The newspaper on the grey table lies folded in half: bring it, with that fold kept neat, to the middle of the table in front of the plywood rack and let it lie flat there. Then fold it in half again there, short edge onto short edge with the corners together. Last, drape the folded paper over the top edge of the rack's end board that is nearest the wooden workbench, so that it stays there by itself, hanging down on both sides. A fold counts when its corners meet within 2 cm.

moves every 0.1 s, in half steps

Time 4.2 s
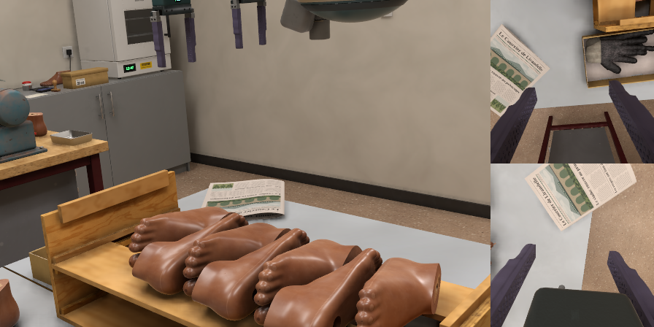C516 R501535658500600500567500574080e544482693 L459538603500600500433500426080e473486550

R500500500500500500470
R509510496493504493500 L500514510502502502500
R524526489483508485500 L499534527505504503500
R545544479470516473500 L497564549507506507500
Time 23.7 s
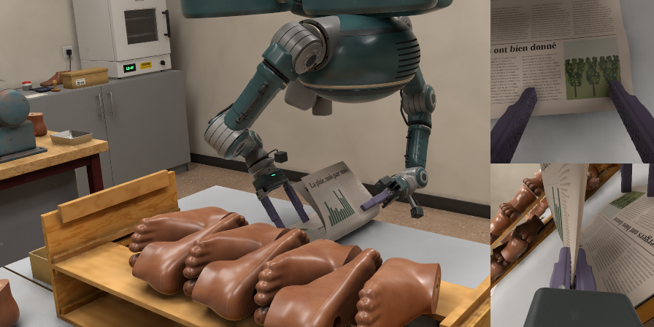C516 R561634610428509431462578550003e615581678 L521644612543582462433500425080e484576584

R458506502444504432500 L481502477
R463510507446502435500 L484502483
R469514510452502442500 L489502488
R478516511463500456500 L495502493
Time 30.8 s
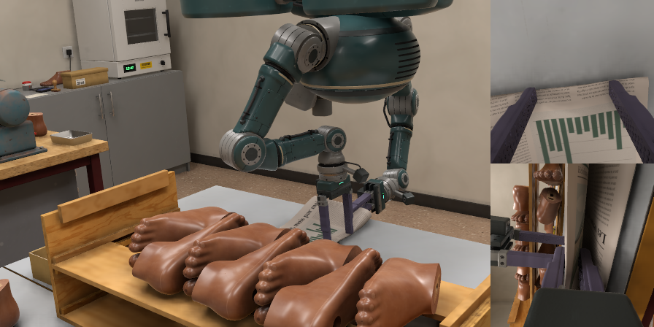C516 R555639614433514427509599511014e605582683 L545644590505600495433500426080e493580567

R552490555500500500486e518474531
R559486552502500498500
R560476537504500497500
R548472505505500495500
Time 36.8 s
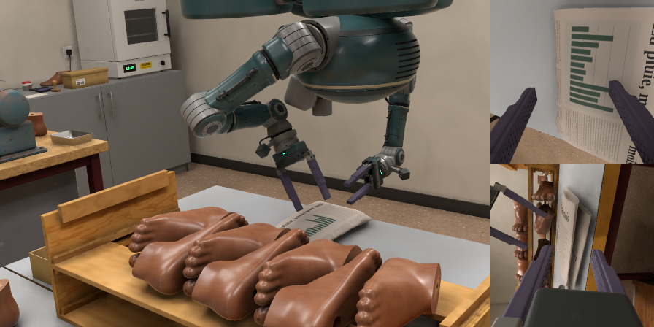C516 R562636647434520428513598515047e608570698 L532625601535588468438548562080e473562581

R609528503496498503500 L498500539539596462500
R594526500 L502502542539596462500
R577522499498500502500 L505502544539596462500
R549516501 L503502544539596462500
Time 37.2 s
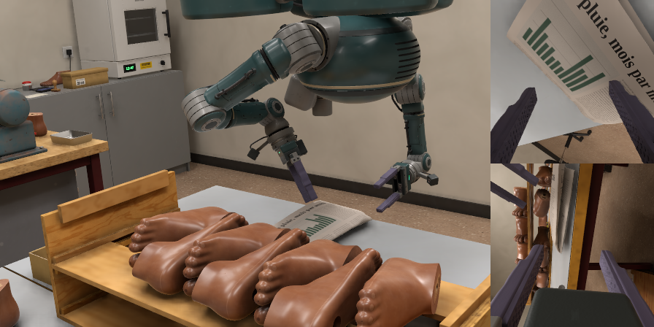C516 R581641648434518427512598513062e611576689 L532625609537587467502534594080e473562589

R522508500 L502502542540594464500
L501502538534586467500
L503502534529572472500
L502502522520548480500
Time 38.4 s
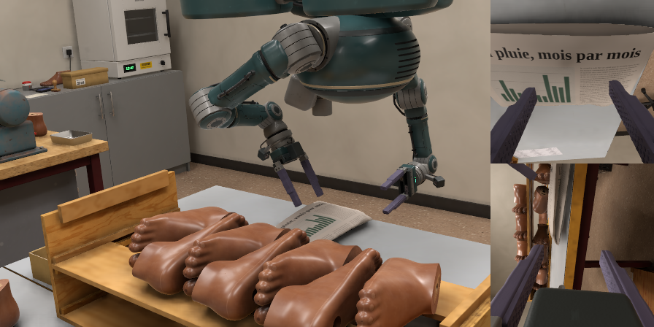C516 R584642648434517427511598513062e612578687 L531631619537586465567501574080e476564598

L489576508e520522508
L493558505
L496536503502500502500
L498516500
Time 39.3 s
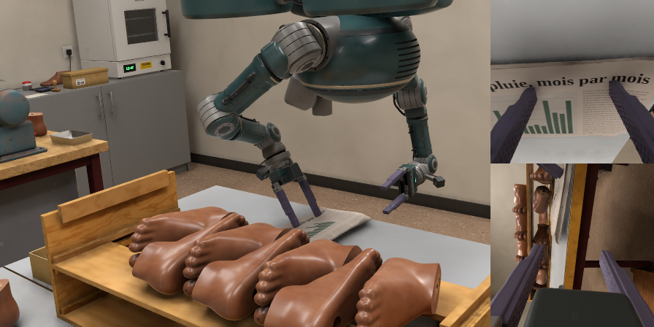C516 R584642648434517427511598513062e612578686 L530643620538586467566500575080e479567599

L509502504500464502500
L515502503500454502500
L517502503500448500500
L518502500500446500500
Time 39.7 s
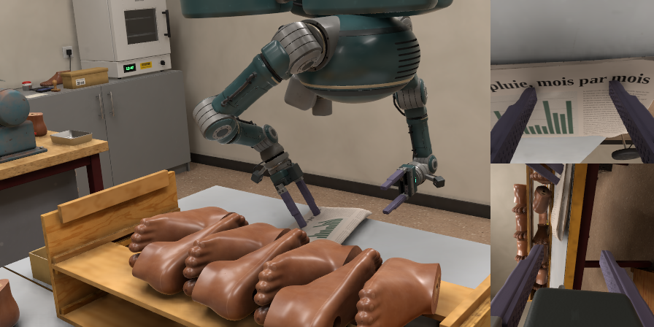C516 R584642648434517427511598513062e612578686 L532643621545586478543500590080e478568592

L518502500500444500500
L522502500500444500500
L524502497498444500500
L526502497498444500500
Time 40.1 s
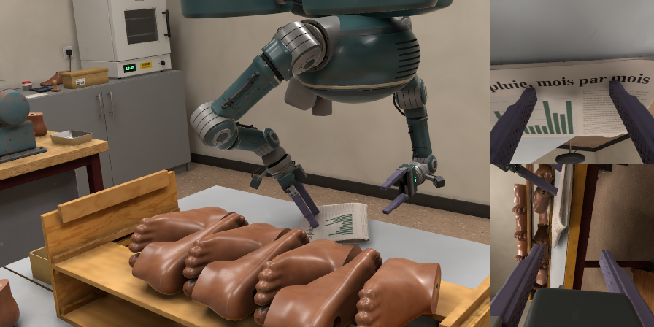C516 R584642648434517427511598513062e612578686 L536643621550587496509500600080e478569582

L528502497500444500500
L529502494500444500500
L533502493500444500500
L536502495498442500500
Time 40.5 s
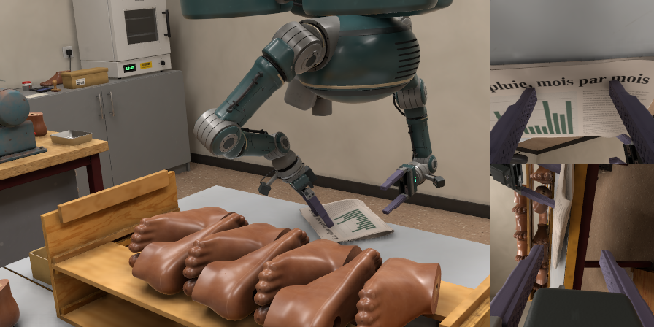C516 R584642648434517427511598513062e612578686 L541643621548587514472500596080e481572571

L536502495498444500500
L536502495500444500500
L538502495500446500500
L538502495500448500500
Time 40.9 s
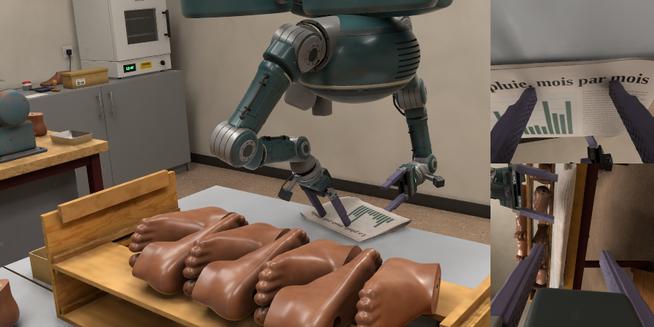C516 R584642648434517427511598513062e612578686 L548643620540587530440500580080e490576561

L532502498500456500500
L526502499500466500500
L514502499498480500500
hold
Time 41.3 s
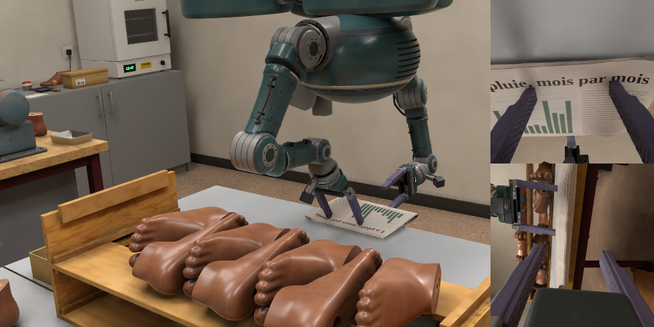C516 R584642648434517427511598513062e612578686 L553643619532587538423500564080e499579555

hold
hold
R487496484
R471492469500502500500 L500502500
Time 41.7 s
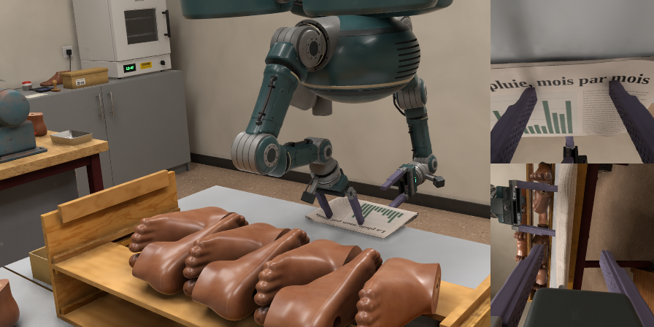C516 R583642647434517427511598513062e612578687 L553643620532587538423500564080e500579555

R456492452
R448498443
R445506439
R448510443
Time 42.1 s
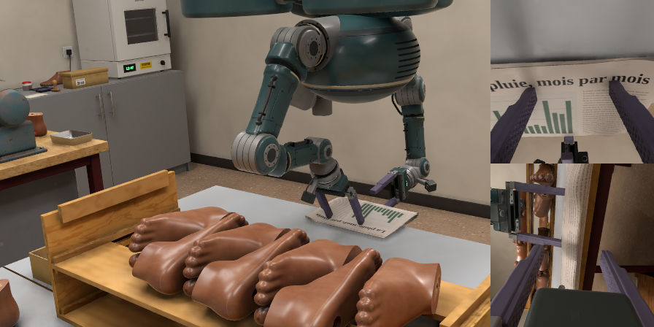C516 R574642637433517427511598513062e611577689 L553643620531587538423500563080e500579555

R456512454
R466510464
R482508479
hold
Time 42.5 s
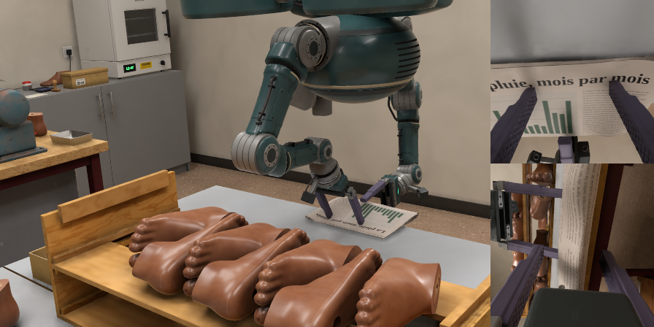C516 R567644629433517427511599513062e608579686 L553643619531587538423500563080e500579555

hold
R500500502500500500460
R500500502500500500460
R500500500500500500460
hold
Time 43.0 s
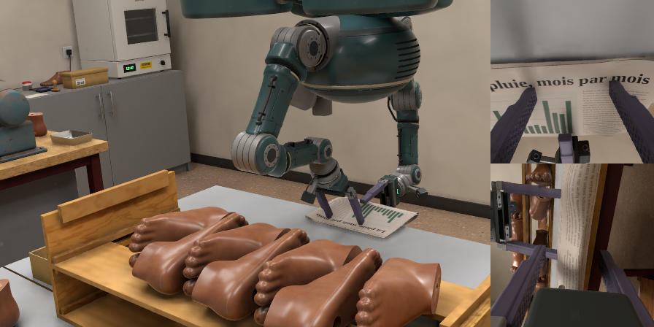C516 R567644629433517427511598513053e608580686 L554643620531587538423500563080e500579555

R500500500500500500460
R500500500500500500460
R500500500500500500465
hold
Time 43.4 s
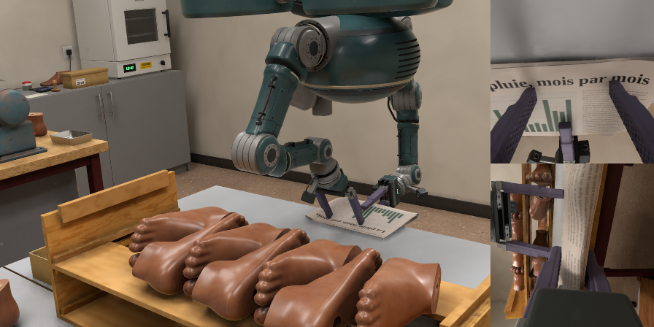C516 R567644629433517427511598513022e608580686 L554643620531587538423500563080e500579555

hold
hold
hold
hold
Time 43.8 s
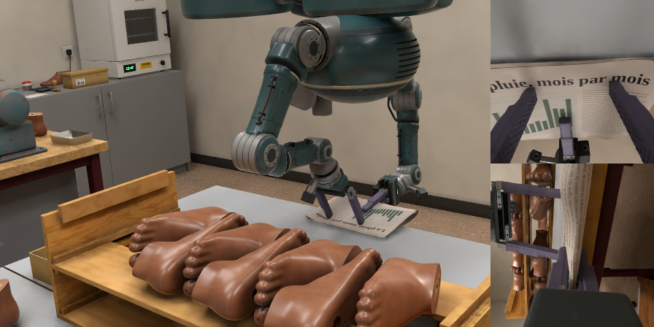C516 R567644629433517427511598513005e608580686 L553643619531587538423500563080e500579555

hold
hold
L500500500
L502492502
L505482503
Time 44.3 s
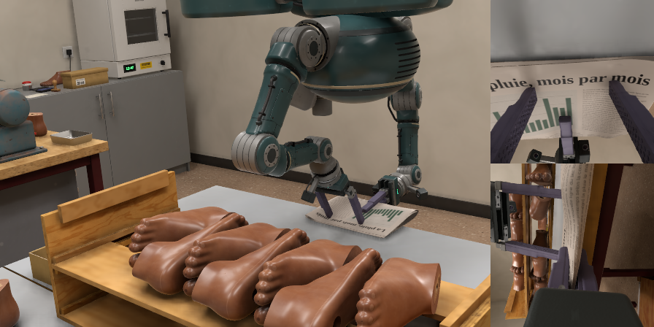C516 R567644629433517427511598513005e608580686 L554642620531587538423500563080e500579555

L514470511
L527466521500502500500
L546472536500506500500
R502500502 L560482545500508500500
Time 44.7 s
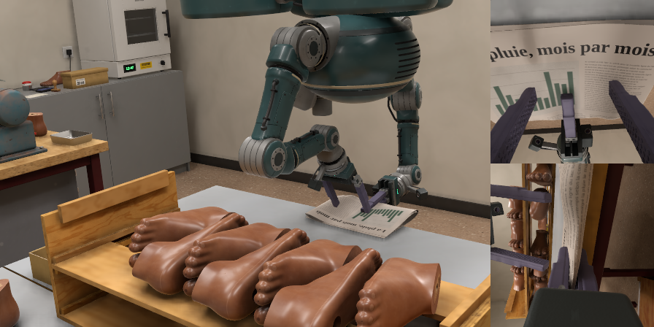C516 R567644629433517427511599513005e608580686 L560637624532587537424500565080e503582559

L560490545500508500500
L548496535
L527498521500502498500
hold
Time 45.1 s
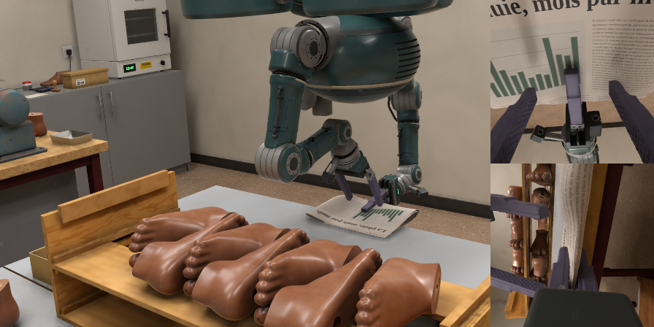C516 R567644629433517427511598513005e608579686 L568636631534587536426501567080e511588567

hold
hold
hold
R500496500 L500498500
R500488500e496488503 L500488500e494488503
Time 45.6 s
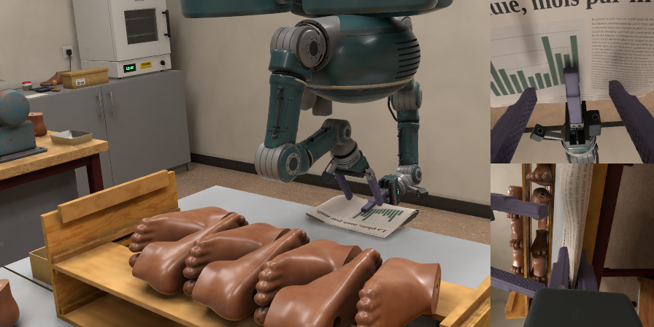C516 R567644629433517427511598513005e608579686 L568636631534587536426501567080e511588567

R500474500e494474501 L500474500e494472503
R498458498e496460501 L500458500e496458503
R498446498e503448506 L502448500e500454500
R500440500e506442511 L502440500e500452500
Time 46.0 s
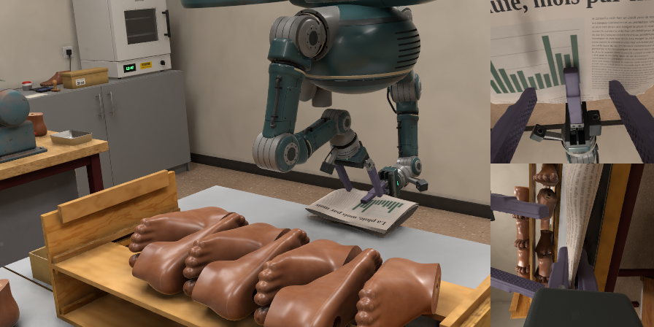C516 R567636629433517427511598513005e608572687 L568628631534587536426501567080e510581568

R500446502e503446506 L500444500e500452500
R500452502e500452500 L500452500e500452500
R500452500e500454500 L500454500e500452500
R500452498e500454500 L500454500e500454500
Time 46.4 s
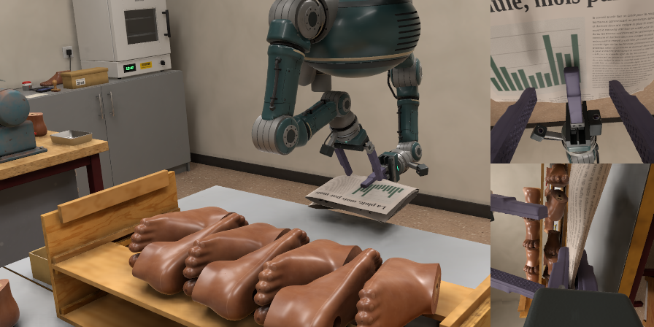C516 R567626629433517427512598513005e608562688 L568618631534587536426501567080e511572568

R500454500e500454500 L500454500e500454498
R500456500e498456498 L500456500e500454498
R500456500e498456498 L500458500e500454500
R500454500e500456498 L500456500e498454500
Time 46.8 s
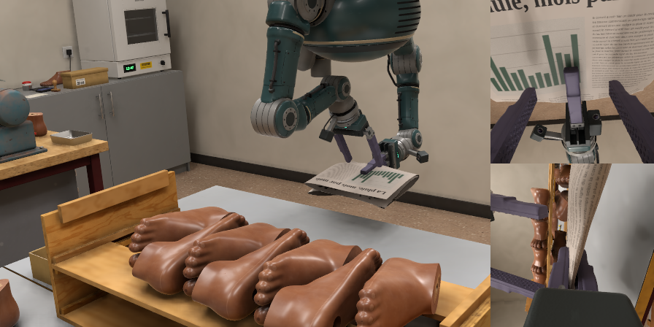C516 R567617629433517427512598513005e608553688 L568609631534587536426501567080e511563568

R500454500e500454500 L500454500e498454500
R500460500e497458496 L500460500e500454498
R500470500e494468489 L500470500e500456498
Re494482489
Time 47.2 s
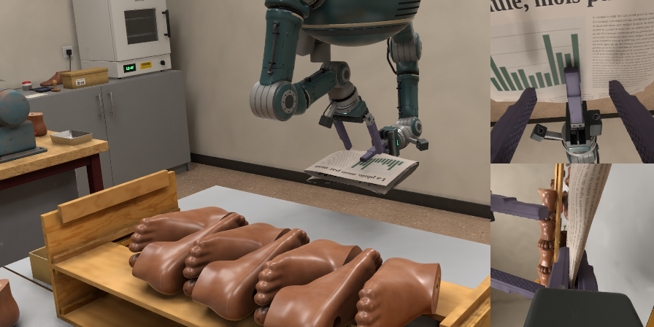C516 R567609629433517427511598513005e608545687 L568601631534587536426501567080e511554568

hold
hold
hold
R500498500
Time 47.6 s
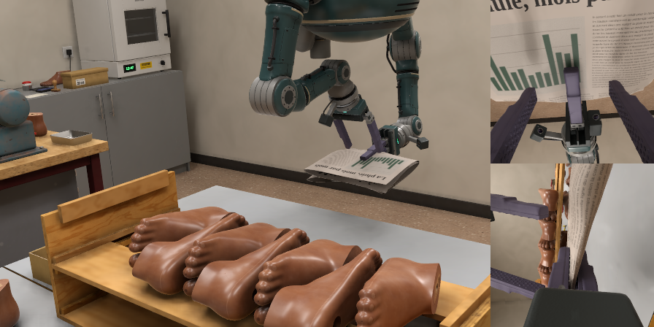C516 R567609629433517427512598513005e607545686 L568601631534587536426501567080e510553568

hold
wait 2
R500492500 L505508505494502509500
R500484500 L508516511485502517500
R500480502 L513528514478500525500
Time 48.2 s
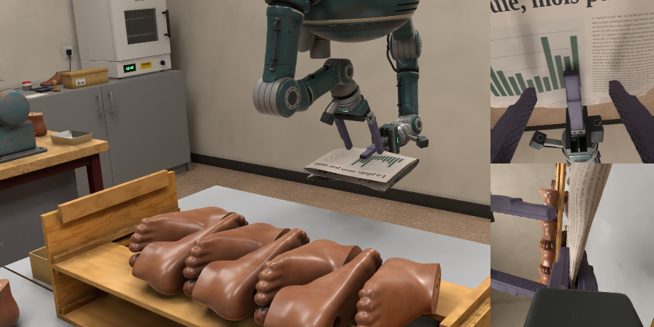C516 R567608629433517427512598513005e608544688 L569602632530590532427500568080e514554571

R500480502 L511536512474500525500
L510542510476500523500
L508542511479500518490
R497494496 L505540507486500513490
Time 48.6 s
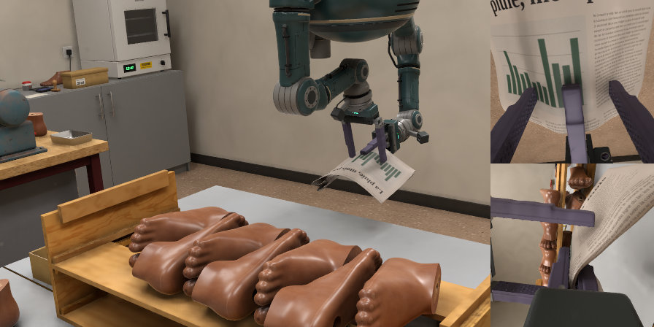C516 R567606630434518428512598514006e609542690 L571610634515597518427499568080e524556582

L505532503491500508490
L502520502495500505500
R500498498498500500510 L502510500498500502490
R500502500 L500504500500500500490
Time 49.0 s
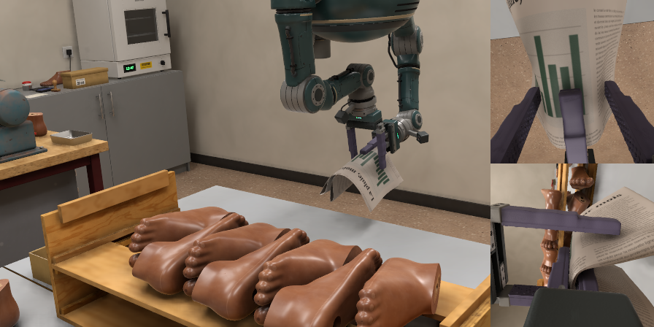C516 R567605629433518427512598513006e609542690 L571613634511599513427499568071e527556586

R502504502 L500504500500500498490
R511504512 L500502500500500498490
R523498524 L500500502502500500490
R536492538 L500500500502500500490
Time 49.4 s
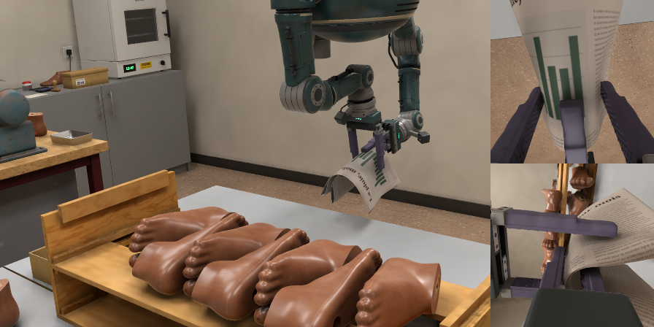C516 R569605631433517427512599512016e610541690 L571614634511598513427499568062e527556586

R544490548 L500500500500500500490
R550488555 L500498500500500500490
R549488554 L500498500500500500490
R543488544 L500498500500500500490
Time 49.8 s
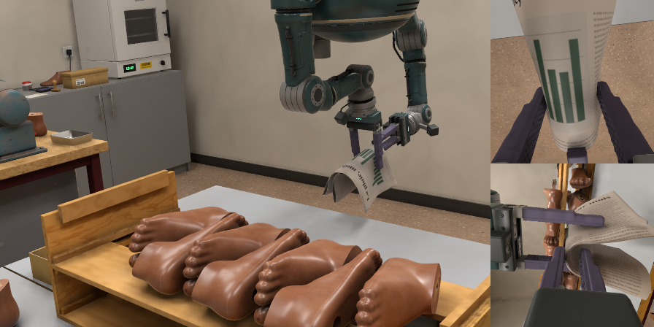C516 R578603641434517427512598513016e613538692 L571614635511598514427499568053e527556585

R531492533 L500500500500500500490
R518496519 L500500500500500500490
hold
hold
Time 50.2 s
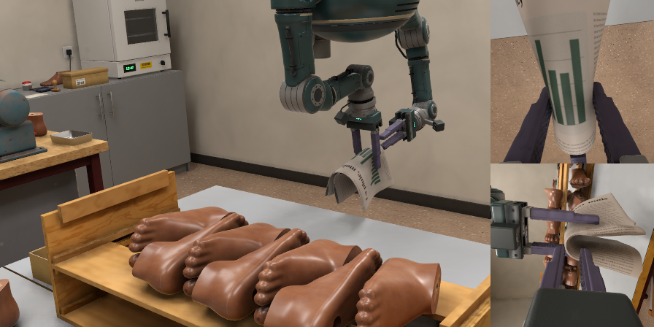C516 R582602646434517427512599513016e615537693 L571614634511598514427499568040e527556585

hold
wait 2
L479498496
L451498491
L420498485
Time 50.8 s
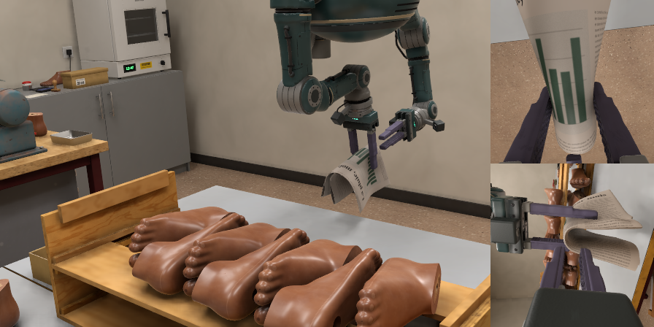C516 R582602646433517427512599513016e614537693 L567614634511598513427499568040e524556584

L401496483
L388494479
L382490478498498502500
L379482477495498505500
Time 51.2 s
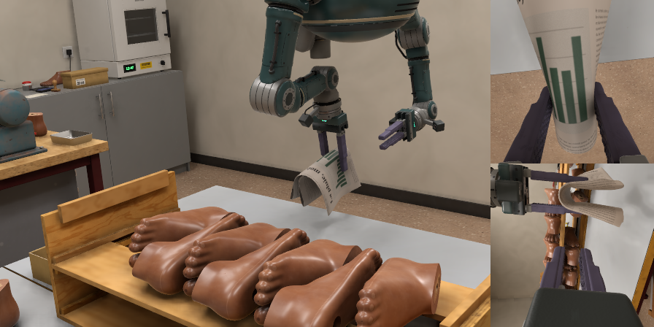C516 R582602646433517427512599513016e615537693 L547612630511598513426499568040e508554576

L381476476493498505500
L381470476491498508500
L381464475490498510500
L383460474488498511500
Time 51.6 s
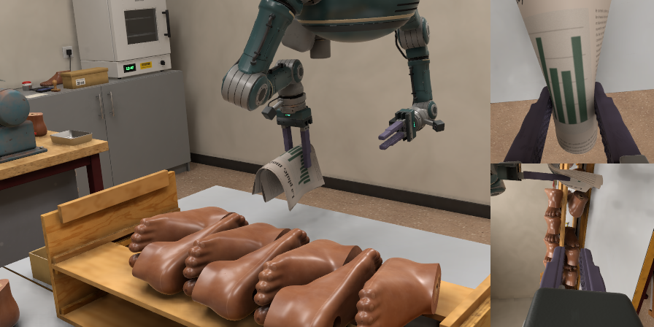C516 R582602646433517427512599513016e615537693 L524607625506599508426499567040e495547570

L385460476489498508500
L389456473489498508500
L395450466491498508500
L404442458
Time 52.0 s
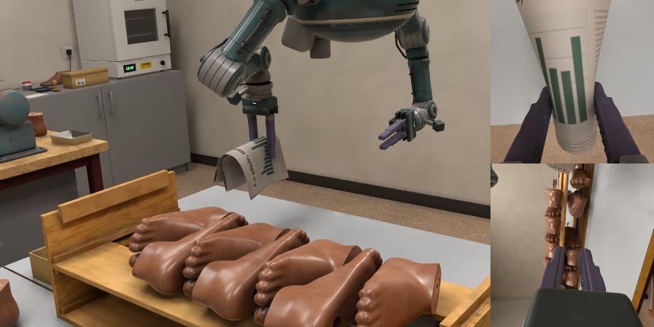C516 R582602646433517427512599513016e615537693 L502598619501600502425500566040e484538565

L411434452496500503500
L418430447
L421434442
L422448434
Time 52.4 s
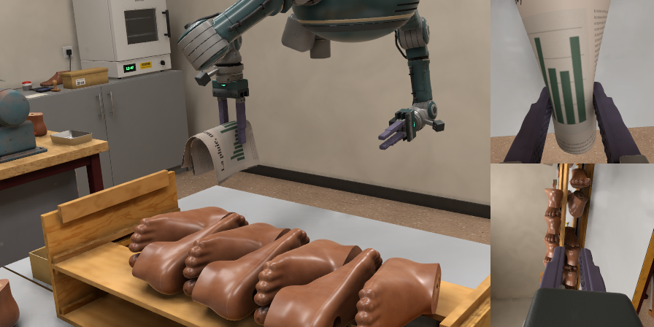C516 R582602646433517427512599513016e614537693 L486585609500600501425500566040e477522554

L418462426
L418480416
L419494412
L419500408
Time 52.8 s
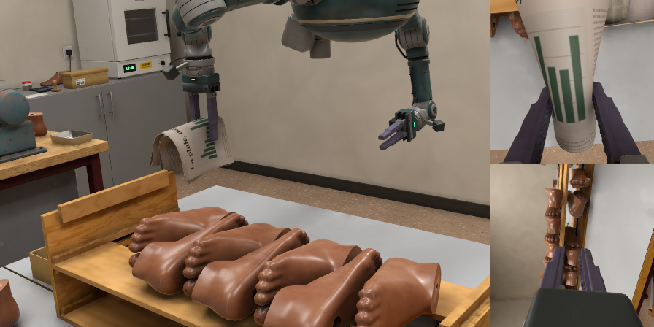C516 R582602646434517427512599513016e614537693 L470580594500600501425500566040e479501542

L417502408
L419502408
L424504413
L432504422
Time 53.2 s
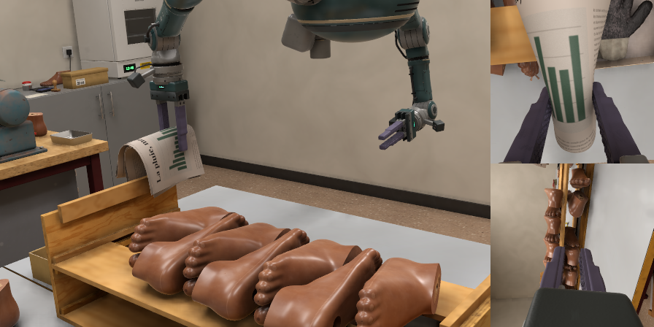C516 R582602646433517427512599513016e614537693 L454581576500600501425500566040e482490539

L442506434
L455508446
L462508454
L471506465
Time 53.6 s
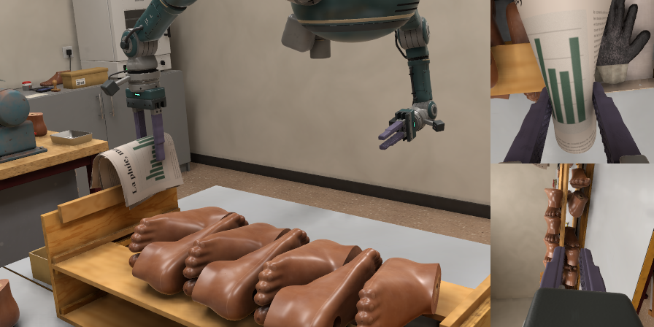C516 R582602646433517427512599513016e615537693 L445582565500600501425500566040e482490539

L477504474
L487504486
hold
hold
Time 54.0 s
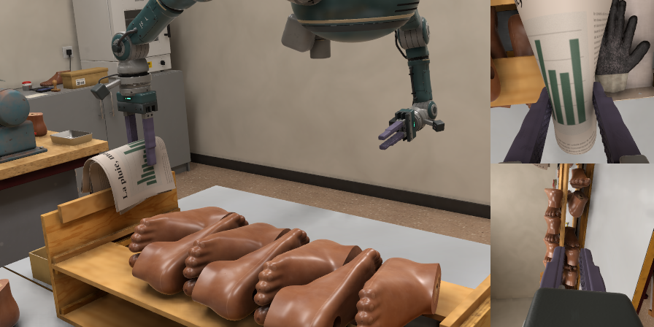C516 R582602646433517427512599513016e614537693 L441583561500600501425500566040e482492539

hold
L500500500500500502490
L500500500500500500490
L500500500500500500490
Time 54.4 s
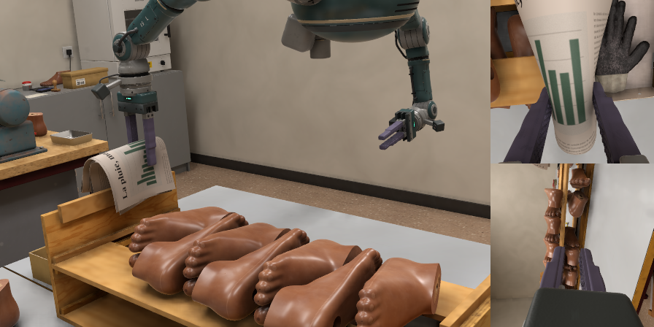C516 R582602646433517427512599513016e614537693 L442583561500600501425499566040e482491539

L500498500
L500498500500500500490
L502500498500500500490
L500500498500500500490
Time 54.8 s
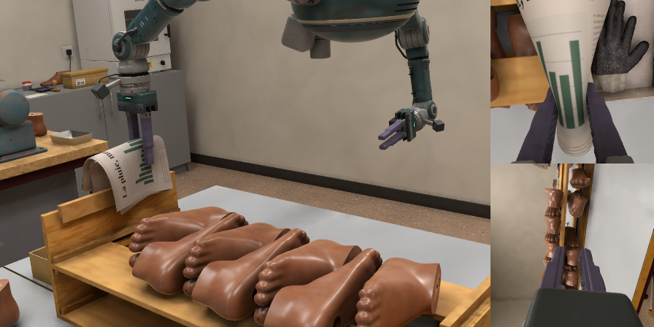C516 R582602646433517427512599513016e614537693 L441583562500600501425499566026e482491539

L502500498498500500490
L502500500498500500490
L502500500498500498490
L500500500500500498490
